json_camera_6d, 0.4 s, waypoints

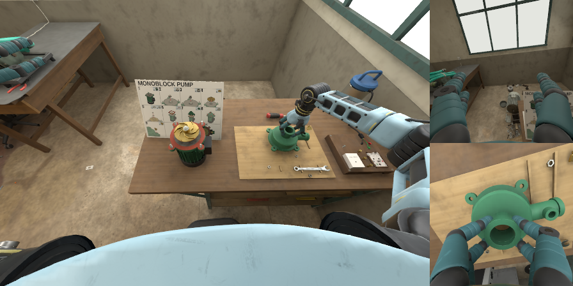R 355 -57 697, -1 53 85, 98 18 -11, 29, tips 19 -20 130, 19 24 131, -19 24 131, -19 -21 130. L -456 -192 294, -12 -80 59, 98 -2 18, 112, tips 19 66 131, 19 -66 131, -19 -66 131, -19 66 131. Base. Camera 674, 0 -53 -85
{"right": {"position": [0.355, -0.057, 0.697], "rotation": [0.210, -0.825, 0.524, 0.978, 0.182, -0.105], "gripper": 0.029, "thumb": [0.019, -0.020, 0.130], "index": [0.019, 0.024, 0.131], "middle": [-0.019, 0.024, 0.131], "ring": [-0.019, -0.021, 0.130]}, "left": {"position": [-0.456, -0.192, 0.294], "rotation": [0.131, -0.601, -0.788, 0.984, -0.016, 0.176], "gripper": 0.112, "thumb": [0.019, 0.066, 0.131], "index": [0.019, -0.066, 0.131], "middle": [-0.019, -0.066, 0.131], "ring": [-0.019, 0.066, 0.131]}, "base": [0.000, 0.000, 0.000]}

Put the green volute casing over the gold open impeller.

{"right": {"position": [0.353, -0.060, 0.692], "rotation": [0.210, -0.827, 0.521, 0.978, 0.178, -0.111], "gripper": 0.014, "thumb": [0.018, 0.012, 0.111], "index": [0.019, -0.025, 0.097], "middle": [-0.019, -0.025, 0.095], "ring": [-0.019, 0.027, 0.094]}, "left": {"position": [-0.457, -0.190, 0.293], "rotation": [0.128, -0.601, -0.789, 0.985, -0.017, 0.173], "gripper": 0.112, "thumb": [0.019, 0.066, 0.131], "index": [0.019, -0.066, 0.131], "middle": [-0.019, -0.066, 0.131], "ring": [-0.019, 0.066, 0.131]}, "base": [0.000, 0.000, 0.000]}
